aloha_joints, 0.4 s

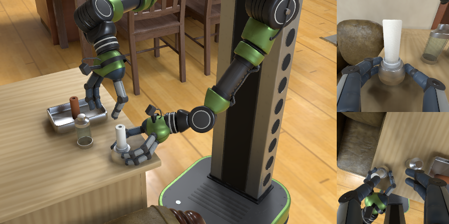R joints -13 8 89 38 -75 94, 560 -49 140, 26 1 -96, 1 -100 -1, 54, tips 0 -36 145, 12 35 147, -12 34 147. L joints -19 10 32 127 -47 -52, 558 -1 20, 94 -24 -23, -27 -96 -7, 47, tips 0 32 145, 12 -30 146, -12 -35 145. Torso joints 828. Base. Camera 1147 661 751, -63 -53 -57, -64 77 -1
[-0.335, 0.175, 0.550, 2.223, -0.816, -0.903, 0.38, 0.000, 0.032, 0.145, 0.012, -0.030, 0.146, -0.012, -0.035, 0.145, -0.229, 0.131, 1.555, 0.658, -1.313, 1.646, 0.43, 0.000, -0.036, 0.145, 0.012, 0.035, 0.147, -0.012, 0.034, 0.147, 0.828, 0.000, 0.000, 0.000]

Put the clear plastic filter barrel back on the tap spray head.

[-0.335, 0.176, 0.549, 2.224, -0.818, -0.906, 0.26, 0.000, -0.001, 0.134, 0.012, -0.002, 0.137, -0.012, -0.006, 0.137, -0.087, 0.255, 1.401, 0.671, -1.420, 1.821, 0.43, 0.000, -0.036, 0.145, 0.012, 0.035, 0.147, -0.012, 0.035, 0.147, 0.828, 0.000, 0.000, 0.000]
